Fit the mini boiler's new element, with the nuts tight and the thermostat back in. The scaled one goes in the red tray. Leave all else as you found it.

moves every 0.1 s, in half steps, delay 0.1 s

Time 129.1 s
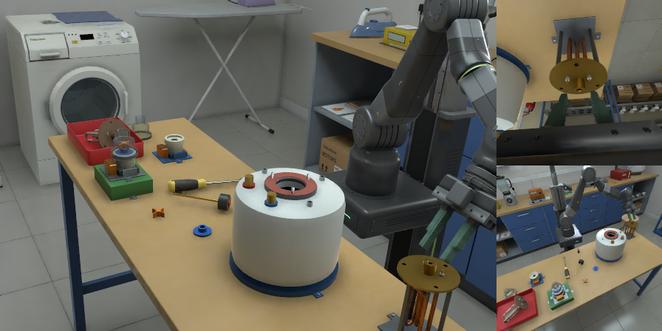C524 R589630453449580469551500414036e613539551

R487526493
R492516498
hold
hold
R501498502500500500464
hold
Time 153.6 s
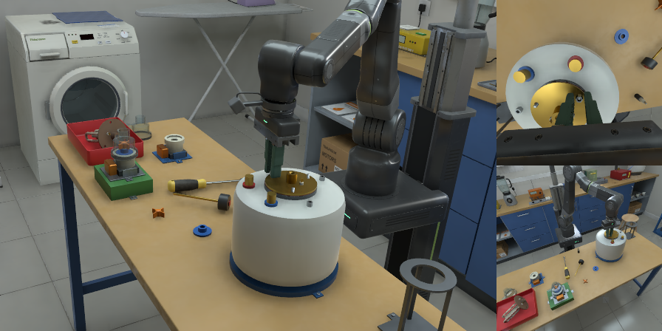C524 R522621511500600500442500581016e579528576

R501498502
R503498501500496500500
hold
hold
hold
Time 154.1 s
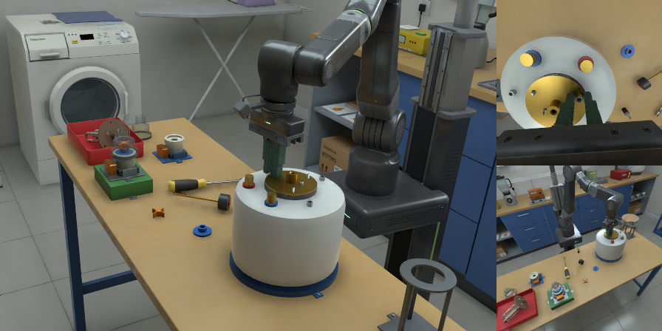C524 R522621511500600500433500575009e579528576

hold
hold
hold
R499500503500548500500
R499500503500598500500
R499498503500614500500
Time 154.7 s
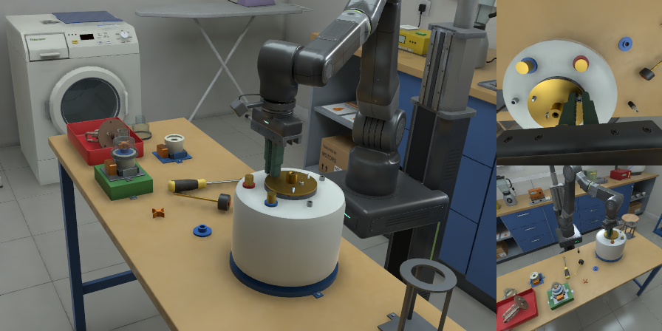C524 R522621511500600500464500593009e579528576

R499498503500616500500
R499498503500616500500
R499498503500616500500
R499498503500616500500
R499498503500616500500
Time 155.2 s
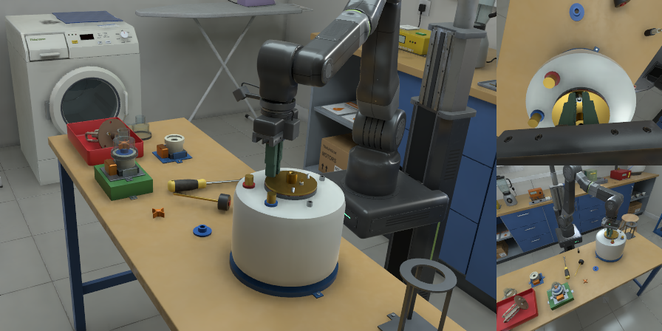C524 R522621511500600500566500575009e579528576

R500498504500616500500
R500498504500616500500
R500498504502614499500
R500498504502614499500
R500498504500616500500
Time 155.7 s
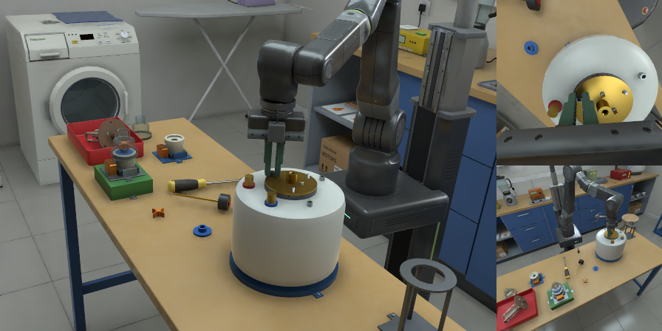C524 R522621511500600500597500477009e579528576

R502498503500616500500
R502498503500616500500
R502498503500616500500
R502498503500616500500
R502498503500616500500
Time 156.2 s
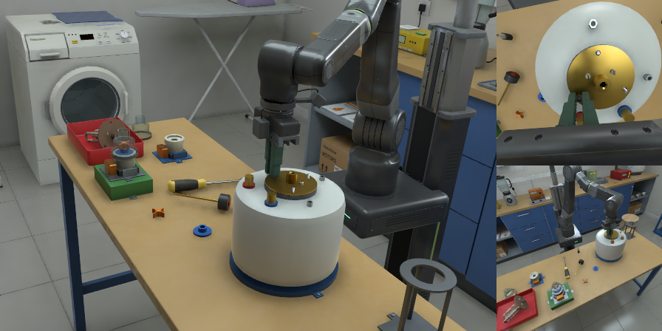C524 R522621511500600500524500403009e579528576

R502498503500616500500
R502498503499616498500
R502498503499616498500
R501498502500616500500
R501498502500616500500
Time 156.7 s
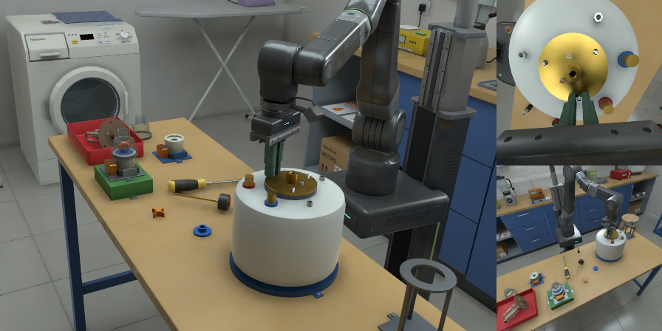C524 R522621511500600500425500434009e579528576

R501498502500608500510
R501498502500566500507
R501498502500524500500
hold
hold
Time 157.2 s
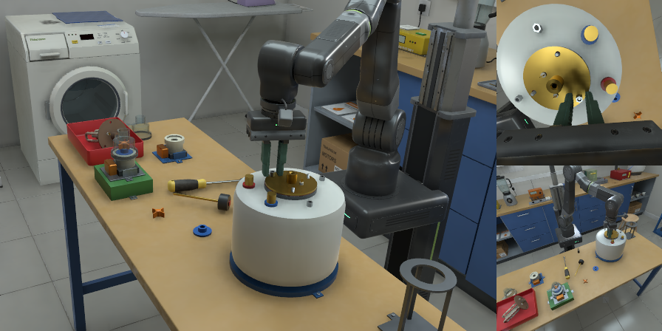C524 R522621511500600500402500481016e579528576

hold
hold
hold
R499498503500450500500
R500498504500402500500
R502498503500386500500
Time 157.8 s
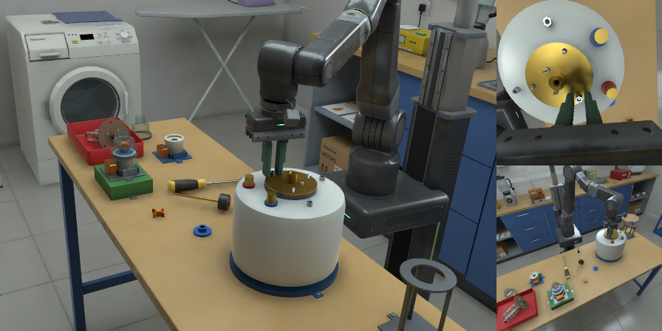C524 R522621511500600500415500447016e579528576

R501498502500386500500
R501498502500384500500
R501500502499384498500
R501500502499384498500
R501498502500384500500
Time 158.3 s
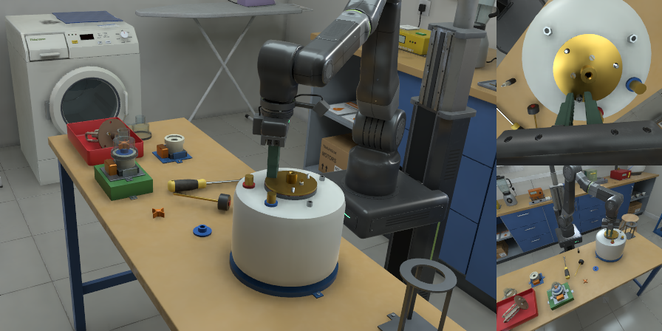C524 R522621511500600500507500400016e579528576

R501498502500384500500
R501498502500384500500
R499500503498384501500
R501498502498384501500
R502498503500384500500
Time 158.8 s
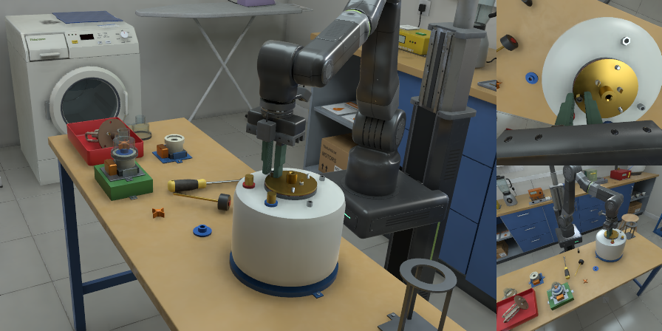C524 R522621511500600500592500461016e579528576

R502498503500384500500
R499500503500384500500
R499500503500384500500
R501498502500386500500
R501498502498386501500
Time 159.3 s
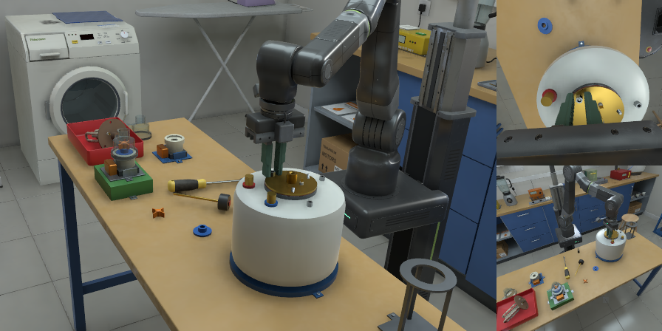C524 R522621511501600500577499563016e579528576

R501498502498384501500
R501498502500384500500
R501498502500384500500
R501500502498384501500
R501500502498384501500
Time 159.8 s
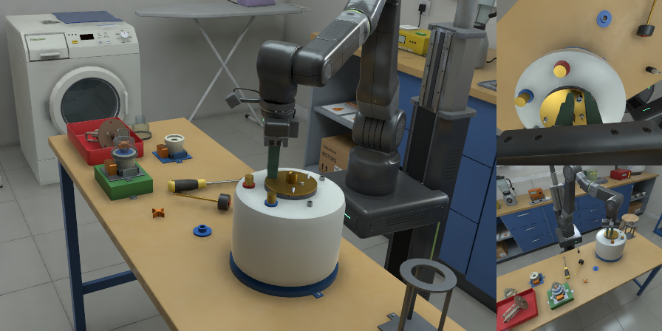C524 R522621511500600500480500598016e579528576

R501498502500392500484
R501498502500432500500
hold
hold
hold
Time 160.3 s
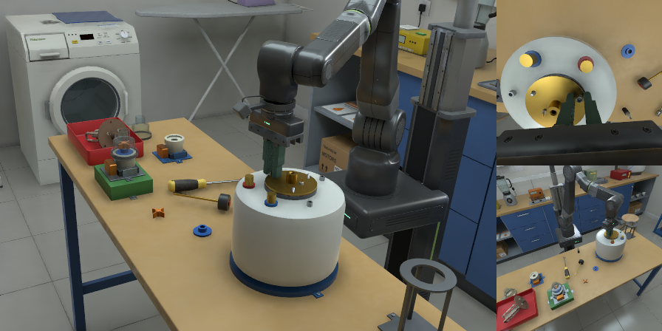C524 R522621511500600500434500575009e579528576

R502498503500500500500
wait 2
R502498503500548500500
R502498503500598500500
R502498503500614500500
R502498503500614500500
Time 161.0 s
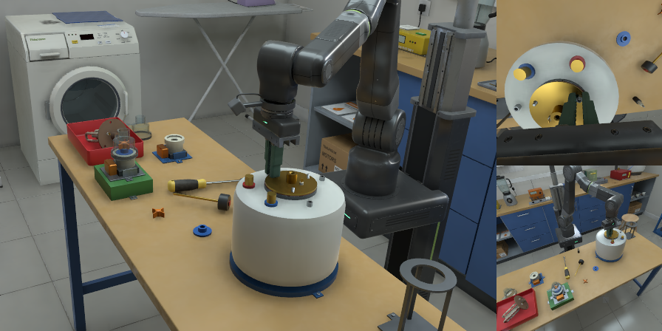C524 R522621511500600500474500597009e579528576

R502498503500616500500
R501498502500616500500
R501498502500616500500
R501498502500616500500
R501498502500616500500
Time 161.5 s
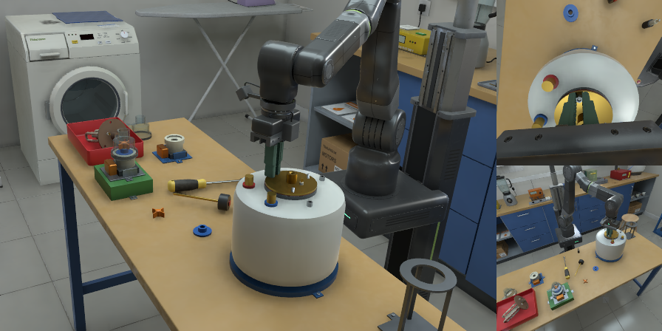C524 R522621511500600500574500568009e579528576

R501498502500616500500
R501498502500616500500
R501498502500616500500
R501498502499616498500
R501498502499616498500
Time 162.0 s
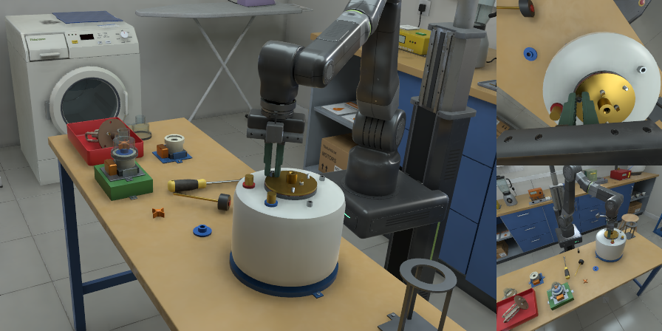C524 R522621511500600500594500466009e579528576

R501498502500616500500
R501498502500614500500
R501498502500614500500
R501498502500616500500
R499498503500616500500
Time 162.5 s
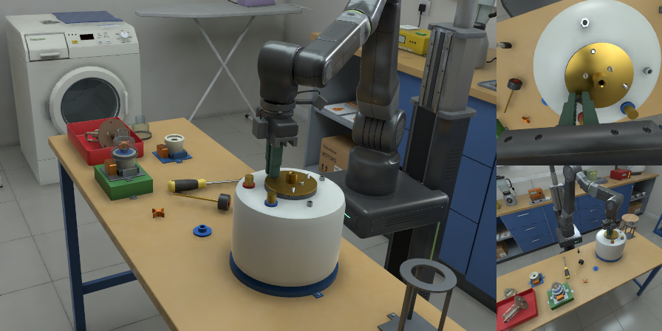C524 R522621511500600500514500401009e579528576

R499498503500616500500
R499498503498616501500
R501498502498616501500
R501498502500616500500
R501496502500608500510
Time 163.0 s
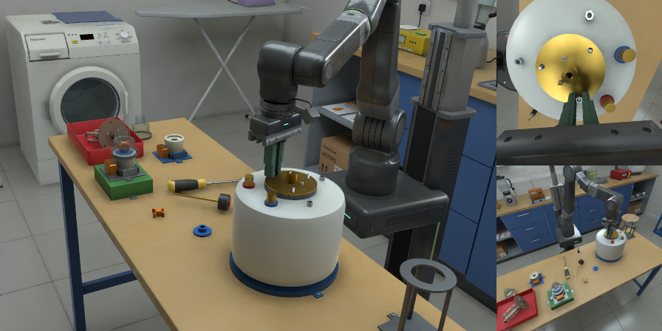C524 R522621511500600500418500442009e579528576

R502496503500568500507
hold
hold
R499500503500500500500
hold
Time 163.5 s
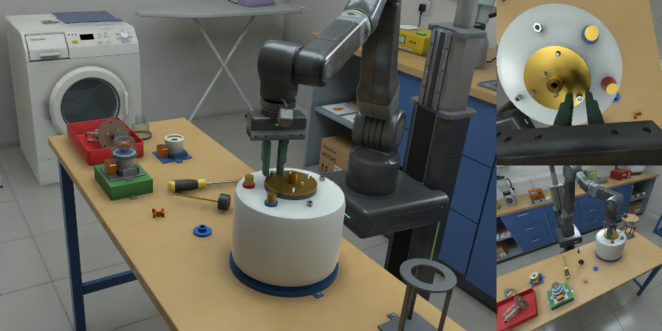C524 R522621511500600500402500480016e579528576

hold
R501498502
hold
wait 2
R501498502500452500500
R501498502500402500500
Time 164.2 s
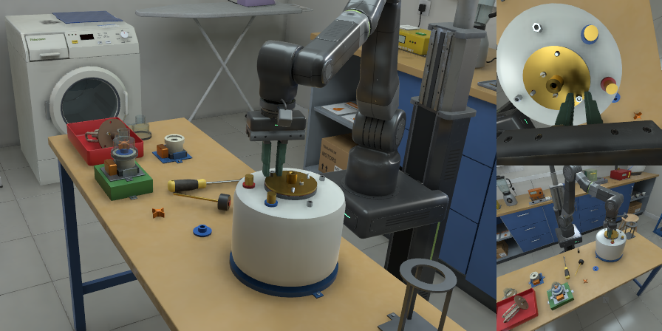C524 R522621511500600500406500466016e579528576

R501498502500386500500
R501500502498386501500
R501500502500384500500
R502498503500384500500
R501498502500384500500
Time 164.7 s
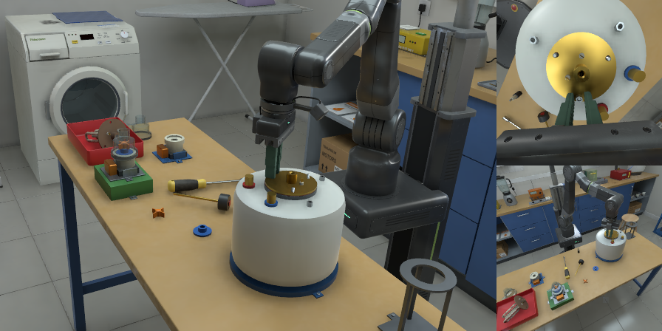C524 R522621511500600500486500401016e579528576

R499498503500384500500
R499500503500384500500
R502498503500384500500
R502498503500384500500
R501498502500384500500
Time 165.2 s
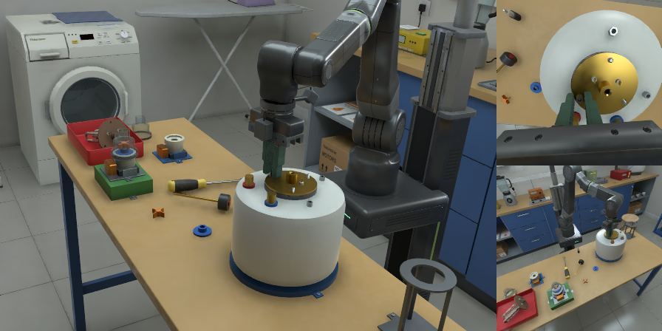C524 R522621511500600500581500442016e579528576

R501500502500384500500
R501500502500384500500
R501498502500384500500
R501498502500384500500
R501498502500384500500
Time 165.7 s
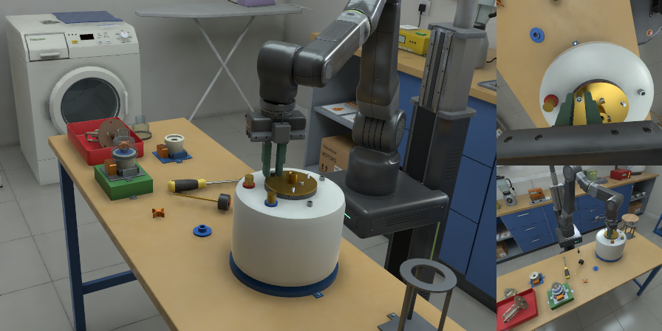C524 R522621511500600500589500545016e579528576

R501498502498386501500
R499498503498386501500
R500498504500384500500
R501500502500384500500
R501500502500384500500
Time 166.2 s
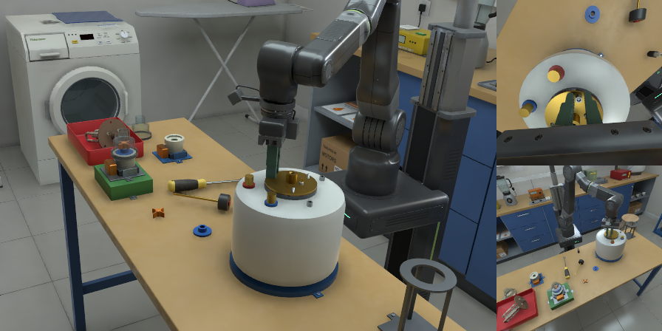C524 R522621511500600500501500600016e579528576

R501498502500384500500
R501498502498392501484
R501498502498432501500
R502498503500476500500
hold
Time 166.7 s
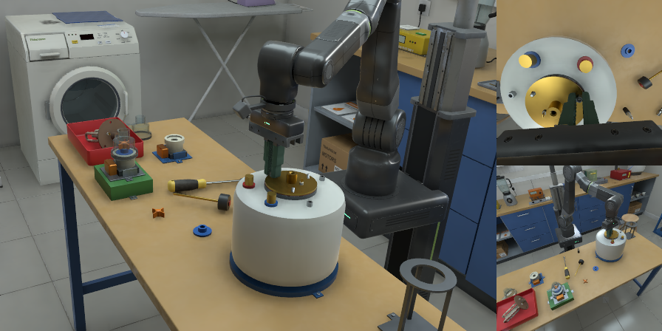C524 R522621511500600500433500575009e579528576

hold
hold
R501498502500548500500
R501498502500598500500
R501498502500614500500
R501498502500614500500
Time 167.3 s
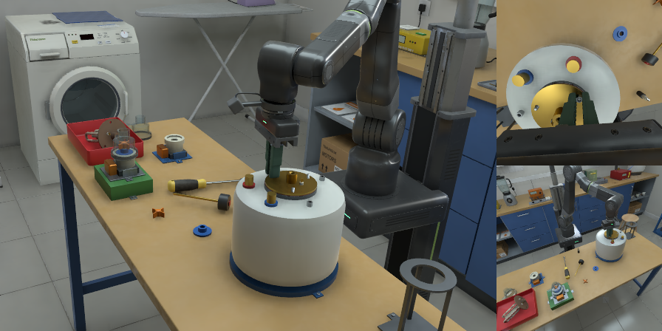C524 R522621511500600500484500599009e579528576

R501498502500616500500
R501498502500616500500
R501498502500616500500
R501498502500616500500
R501498502500616500500
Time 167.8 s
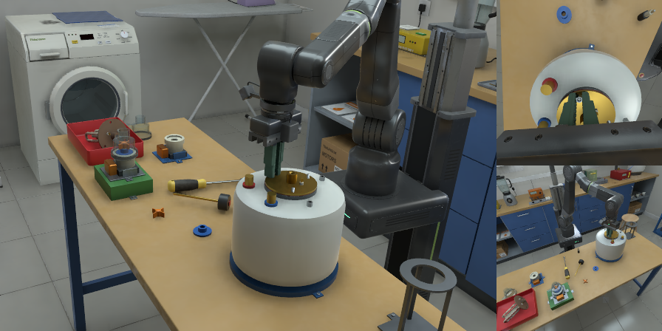C524 R522621511500600500580500559009e579528576

R501498502500616500500
R501498502500616500500
R501498502500616500500
R501498502500616500500
R501498502500616500500
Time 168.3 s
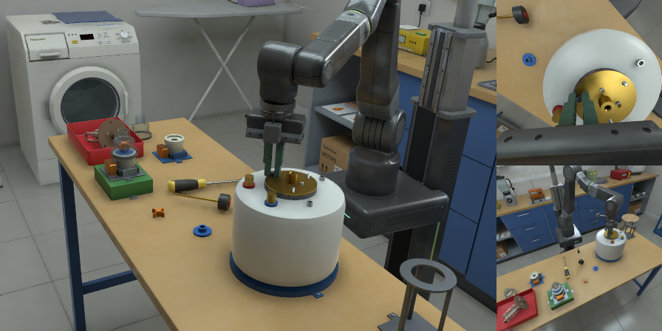C524 R522621511500600500590500456009e579528576

R501498502500616500500
R501498502500616500500
R501498502500614500500
R501498502500614500500
R501498502500616500500
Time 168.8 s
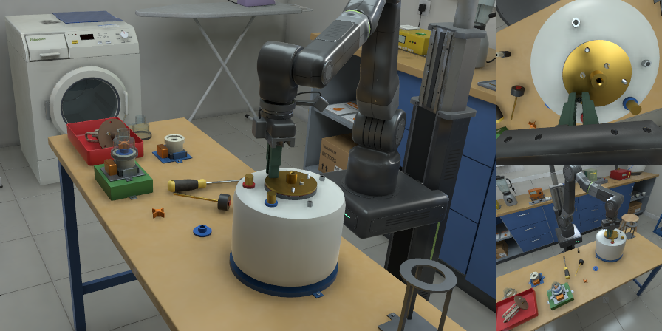C524 R522621511500600500503500400009e579528576

R501498502500614500500
R501498502500600500500
R501498502500586500500
R501498502500578500500
R501498502500576500500
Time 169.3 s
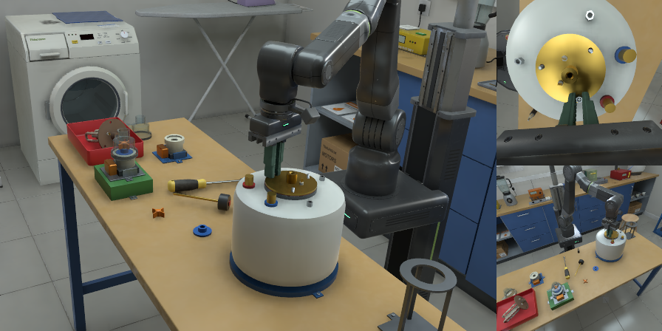C524 R522621511500600500423500436009e579528576

R501498502500578500500
R501498502500572500500
R500498504500546500500
hold
hold
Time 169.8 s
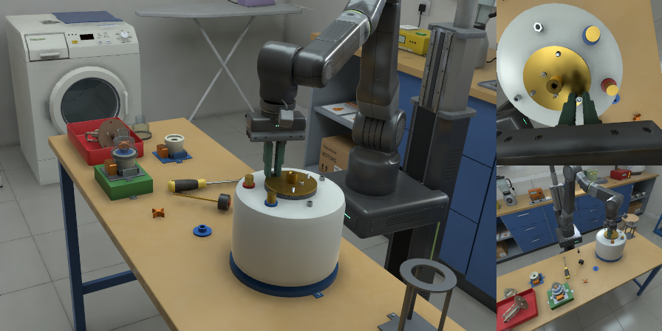C524 R522621511500600500402500479010e579528576

hold
R502498503500502500510
R502498503500502500509
hold
hold
R499498503
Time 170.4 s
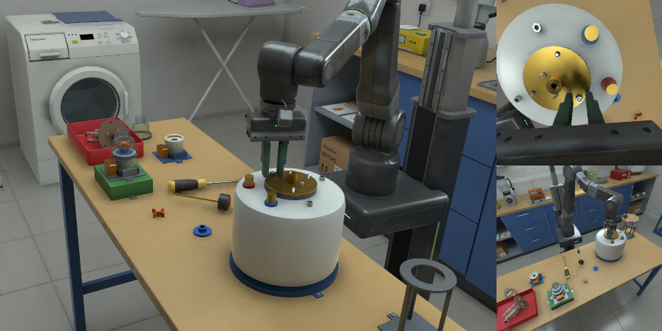C524 R522621511500600500402500480019e579528576

hold
R501498502
hold
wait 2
R503482498500486500500
R508466491500470500500
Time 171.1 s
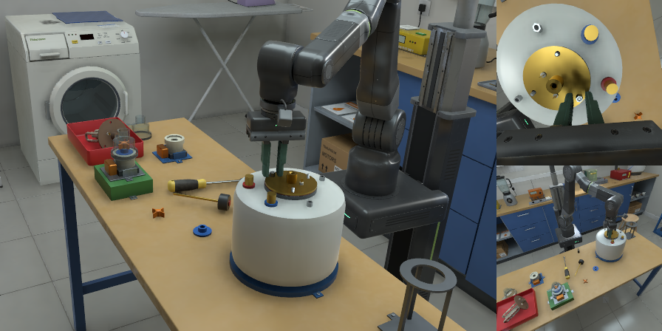C524 R522621511500600500402500479019e579528576

R515470482500446500500
R520482475500424500500
R523490471500412500500
R525492470500410500500
R525494470498410501500
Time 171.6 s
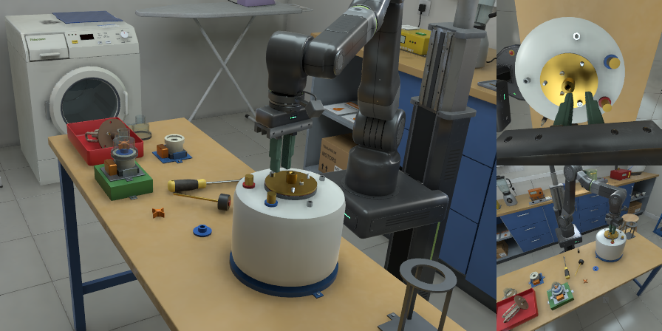C524 R527615505500600500434500425019e581528574

R523496471498410501500
R523500471500410500500
R525502470500412500500
R525502470500412500500
R523504471500410500500
